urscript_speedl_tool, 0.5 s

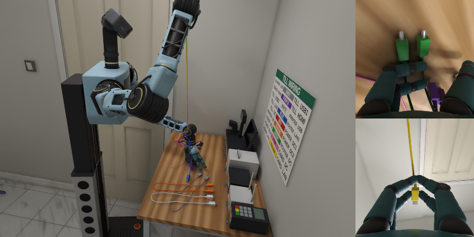R 30 -27 938, 4 2 100, -100 0 4, 0, tips 19 1 129, 19 9 132, -19 14 131, -19 -12 131. L 143 806 1103, 16 97 -21, 56 -26 -79, 63, tips 18 92 115, 19 13 111, -19 16 108, -19 92 115. Base. Camera 798, 2 41 91, 100 -6 0

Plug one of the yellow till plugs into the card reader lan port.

speedl(in_tool([-0.016, 0.024, -0.112, 0.00, -0.31, 0.00]), a=5) # right
rq_move(255) # right
set_thumb([0.000, 0.000, 0.000]) # right
set_index([0.000, 0.000, 0.000]) # right
set_middle([0.000, 0.000, 0.000]) # right
set_ring([0.000, 0.000, 0.000]) # right
speedl(in_tool([0.000, 0.000, 0.000, 0.00, 0.00, 0.00]), a=5) # left
rq_move(97) # left
set_thumb([0.000, 0.000, 0.000]) # left
set_index([0.000, 0.004, -0.001]) # left
set_middle([0.000, 0.000, 0.000]) # left
set_ring([0.000, 0.000, 0.000]) # left
set_base([0.000, 0.000, 0.000])
